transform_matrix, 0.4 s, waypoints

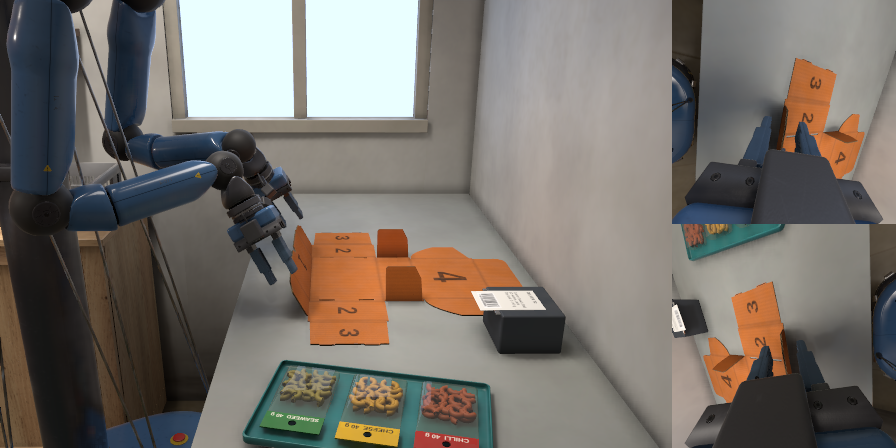R 397 -139 89, 49 -23 -84, -87 -1 -50, 36. L 394 190 89, 48 25 -84, 87 0 50, 36. Base. Camera 493 -1216 568, 1 94 -33, 100 -1 0
right matrix: -0.107 -0.867 0.487 0.397 -0.972 -0.012 -0.235 -0.139 0.209 -0.499 -0.841 0.089; gripper: 0.036
left matrix: -0.128 0.867 0.481 0.394 0.968 0.004 0.249 0.190 0.214 0.498 -0.840 0.089; gripper: 0.036
base: 0.000 0.000 0.000

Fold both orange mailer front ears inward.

right matrix: -0.110 -0.877 0.468 0.417 -0.972 -0.004 -0.236 -0.139 0.209 -0.480 -0.852 0.057; gripper: 0.006
left matrix: -0.124 0.876 0.466 0.414 0.968 0.004 0.249 0.190 0.216 0.483 -0.849 0.058; gripper: 0.006
